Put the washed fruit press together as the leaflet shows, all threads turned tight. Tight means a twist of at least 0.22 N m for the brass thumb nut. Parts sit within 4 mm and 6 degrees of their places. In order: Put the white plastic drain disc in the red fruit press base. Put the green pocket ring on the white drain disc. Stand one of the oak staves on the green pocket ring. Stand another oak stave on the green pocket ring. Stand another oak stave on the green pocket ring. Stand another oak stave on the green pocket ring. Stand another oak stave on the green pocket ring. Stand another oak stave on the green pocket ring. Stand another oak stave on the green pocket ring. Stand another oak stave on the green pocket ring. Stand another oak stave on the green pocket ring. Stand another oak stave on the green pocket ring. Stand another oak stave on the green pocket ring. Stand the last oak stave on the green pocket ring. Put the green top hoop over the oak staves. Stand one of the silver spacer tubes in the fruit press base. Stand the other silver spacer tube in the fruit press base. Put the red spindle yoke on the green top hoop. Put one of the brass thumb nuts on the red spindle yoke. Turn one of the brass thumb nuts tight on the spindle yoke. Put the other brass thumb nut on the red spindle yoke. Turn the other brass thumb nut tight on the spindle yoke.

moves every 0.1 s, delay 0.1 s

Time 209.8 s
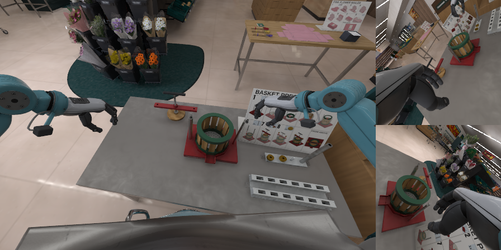C553 R579603336497600503441496581032t515523624i524570626m506571625e623574253 L428595324500600500433500426035t515478624i524428625m506428625e374568250 E497553

R552506489499494499500e511488476
R552507488499494499500e508491481
R552507488500495499500
R553508489500495500500
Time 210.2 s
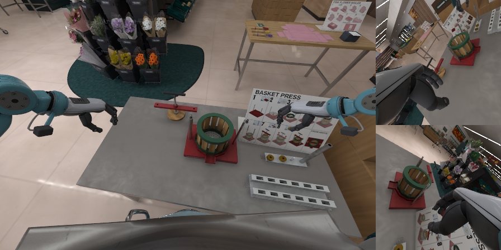C553 R602606331497600503435496575032t515523624i524570626m506571625e627570244 L428595324500600500433500426035t515478624i524428625m506428625e374568250 E497553

R553507489500495500500
R552508489499495499500
R551510489499496499500
R551511489500496499500
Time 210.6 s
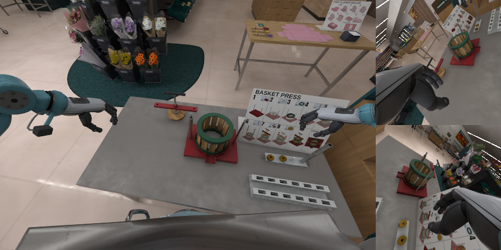C553 R624609326497600503430496571032t515523624i524570626m506571625e628569242 L428595324500600500433500426035t515478624i524428625m506428625e374568250 E497553

R551514489500495499500
R547517490500494499500
R541521491499495499500
R528521494499496499500
